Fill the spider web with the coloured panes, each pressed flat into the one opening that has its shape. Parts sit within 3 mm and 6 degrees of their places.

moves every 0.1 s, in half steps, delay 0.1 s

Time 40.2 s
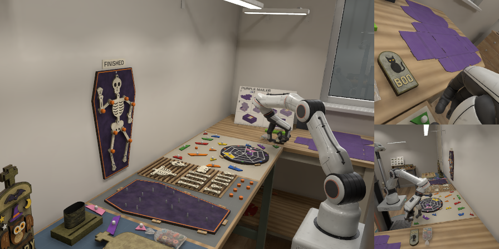C516 R643656696500600500600500507007t524546655i525588657m509562605r486557594l470556584e641579590

R501518514t500502499i500497499m500500499r500500499
R500518504t500502500i500498500m499500500r500499500
R500512498i500498499r500499500
R500506498t501503499i501497498m500500497r500500497l500500497
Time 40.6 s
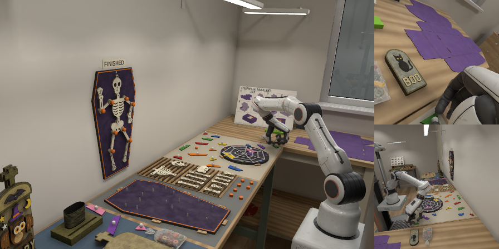C516 R643661699501600500600499508005t524548654i525586656m509562605r486557593l470556584e640583594

Rt500499500i500499500m500500501r500501500l500500501
Rt500501500i500498500m501500500r500501500l501500500
Ri500500501m500500502r500500502l501500502
Rt500504501i500496501
Rt500504500i500496500
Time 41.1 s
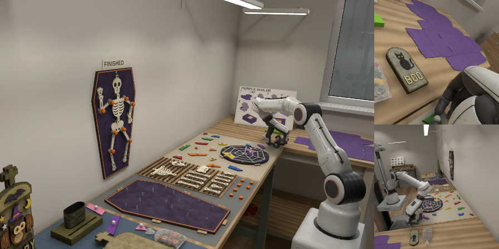C516 R643662699501600500600499508002t524549654i526584656m509561604r486557593l470556584e640583594

Rt500504500i500495500
Rt500499500i500499500
Rt500501499i500497499m500500499r500500499l500500499
Rt501504497i501495497m500500495r500500496l500500496
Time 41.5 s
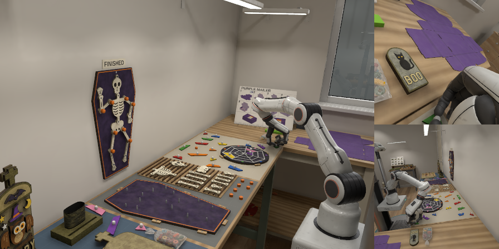C516 R643662699501600500600499508000t524552655i526582657m509561605r486557594l470556585e640583594

Rt501504498i501496497l501500496
Rt501505498i501496498m500500495r500500496l501501496
Rm500500496r500500496l501501496
Rm500500496r500500496
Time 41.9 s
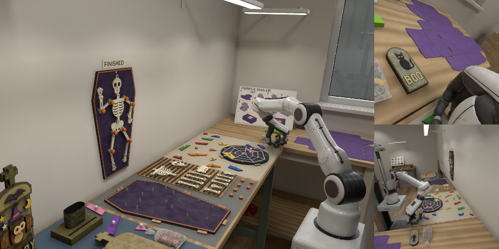C516 R643662699501600500600499508000t525552654i526580656m509561600r486557590l470556581e640583594

Rt500504499m500500496r500501496l500501497
Rm500500496r500501496l500501497
Rm500500496r500501496l500501497
R502488498m500501496r500501496l500501497
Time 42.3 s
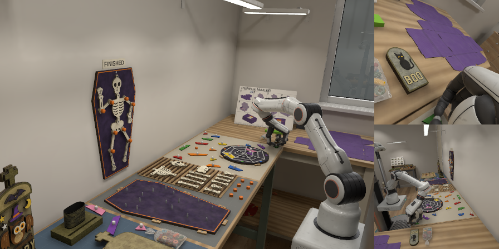C516 R643662699501600500600499508000t524552654i526581656m509562594r486558585l470557576e640583594

R500478496500498500500
R497462494500496500500m500502498r499502498l500501498
R493452493500490500500
R485452485500474500500
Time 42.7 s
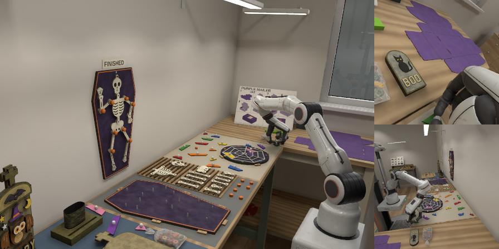C516 R643658699501600500600499509000t524552654i526581656m509563590r486559581l469559573e640582593

R474458476500458500500m500501499r500502499
R463472465500444500500
R456486462500434500500
R454496460500428502500
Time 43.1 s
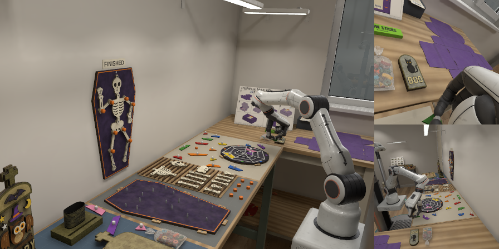C516 R637650695501600500593499537000t524552654i526581656m509564589r486561580l469559572e642570581

R454498460502428502500
R454498458502428502500
R454496458500428502500
R456498460500428502500
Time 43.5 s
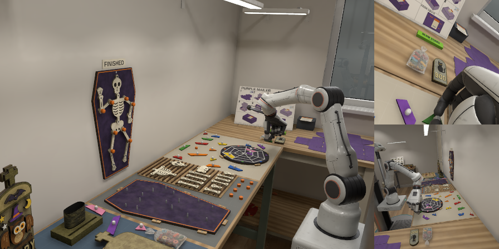C516 R627650686501600500560499580000t524552654i526581656m509564589r486561580l469559572e647559563

R456498462500430502500
R461498465500436504500
R463498467500438504500
R465498469500442504500
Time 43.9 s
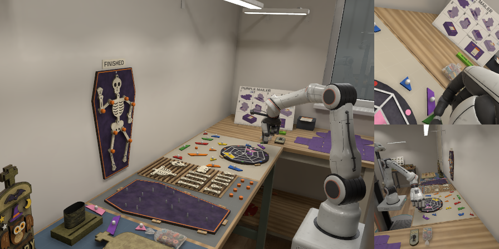C516 R618650678502600500512500599000t524552654i526581656m509564589r486561580l469559572e652554552

R467498471498448502500
R469498473498450502500
R469500473498450504500
R470498475498450504500
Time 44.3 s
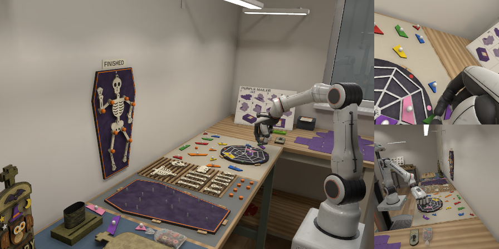C516 R611650672502600499472501596000t524552654i526581656m509564589r486561580l469559572e654553548

R468498475498448502500
R465498471498446502500
R463498469498442504500
R461500467498438504500
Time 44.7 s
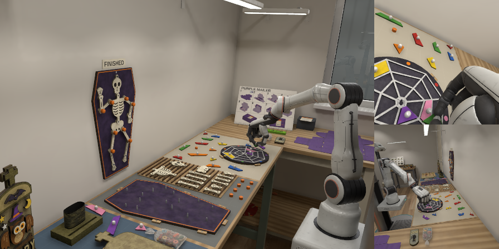C516 R604650666502600500437502578000t524552654i526581656m509564589r486561580l469559572e654553549

R457502466498432502500
R455502464498430502500
R454506462496430502500
R459512463494432503500
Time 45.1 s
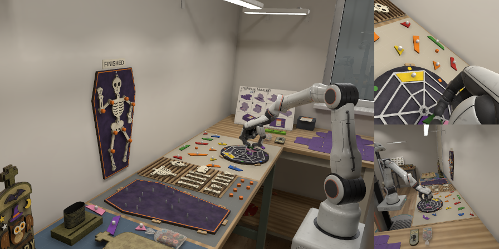C516 R595650658502600501408502538000t524552654i526581656m509564589r486561580l469559572e653555554

R463518469496440502500
R472518478496456502500
R483512485496474502500
R493504493496488502500
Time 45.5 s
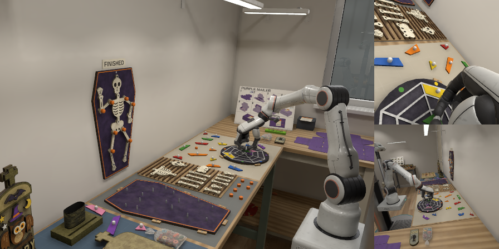C516 R587653652502600501400502496000t524552654i526581656m509564589r486561580l469559572e649558563

hold
hold
R502500498
R502508498500502500500
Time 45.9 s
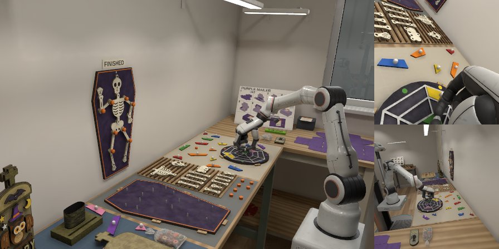C516 R586654651501600499400501490000t524552654i526581656m509564589r486561580l469559572e648559565

R502516500500504500500t501504498
R502518498
R502518498
R500514498
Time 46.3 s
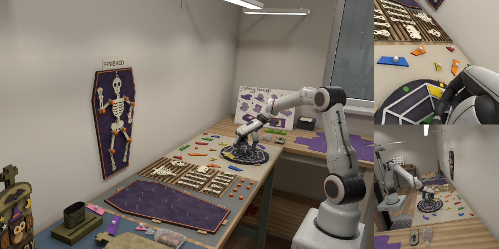C516 R586657651501600499400501492000t524552654i526581656m509564589r486561580l469559572e648560566

R500510500
R502510500
R502514498
hold
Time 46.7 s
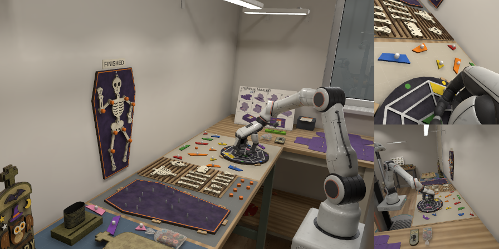C516 R586660651501600499400501492000t525553654i526581656m509564589r486561580l469559572e648560567

R502506498
hold
hold
R502502498500500498500t501502500i500498500
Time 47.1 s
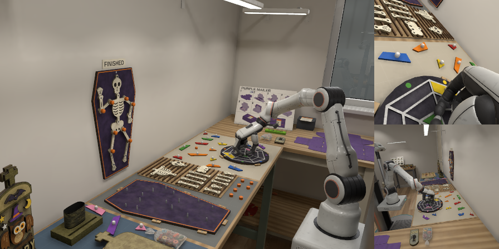C516 R586661651501600499400500492000t525553654i526581656m509564589r486561580l469559572e648560567

R502498498t500501500i500499500
Rt500499500i500501500
Rt500498500i500502500
Rt500497500
Rt500497500i500503500
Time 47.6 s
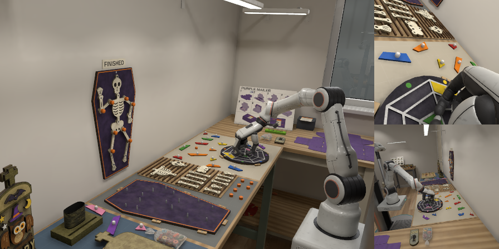C516 R586660651501600499400501492001t524551654i526582656m509564589r486561580l469559572e648560567

Rt500497500i499504500
Ri499504500
Ri499503500
R500492498i500502500
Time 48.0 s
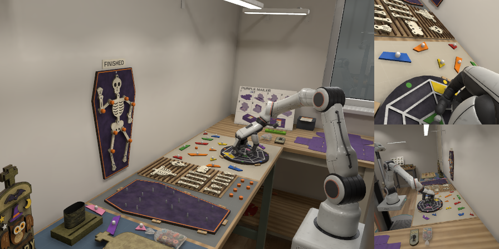C516 R587660651501600499400501492006t524548654i525586656m509564589r486561580l469559572e648560567

R500480498
R498464496t500499500m500498505r500499502l500499502
R495448490m500499508r500499505l501497508
R482436474m500499508r500495507l500499506
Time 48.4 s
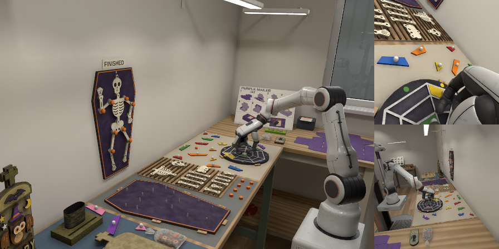C516 R586655650501600499400501492007t524547654i525588656m509563592r486560581l469558574e648559565

R463432449500498500500t500499501m500500509r500498508l500499503
R445444423m500499508r500500505l501500502
R431460402500496500500m500498505r500501505l501500503
R424478392500496500500m500500503l501500502
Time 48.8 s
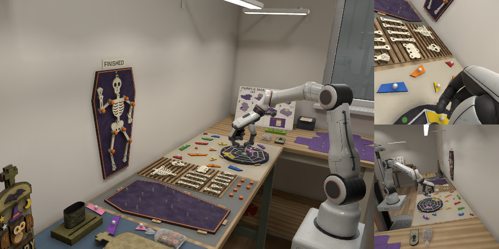C516 R577643638502600499400501491008t524546655i525588656m509562603r486558590l469557580e649555556

R420490391500496500500r500500503l500500502
R420496393498496502500r500499502l500500502
R422498394498496502500m500500501l500500502
R422498392498496502500
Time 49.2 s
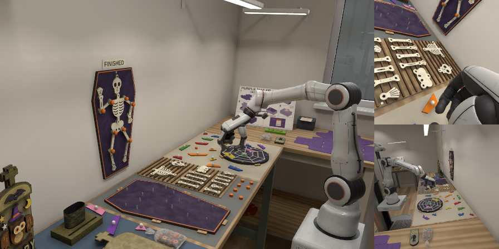C516 R560641614502600499401502488008t524546655i525588656m509562605r486557593l469557583e650552543

R424498392l501499501
R422500392500496502500
R422498394l501499501
R422498392498496504500
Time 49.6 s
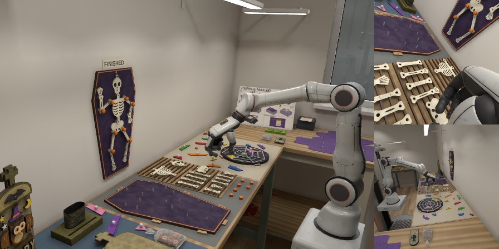C516 R543641590503600500401503486008t524546655i525588656m509562605r486557594l470556584e651551536

R422498394498496504500
R422500394498496504500
R422498394498496504500
R422498392498496502500
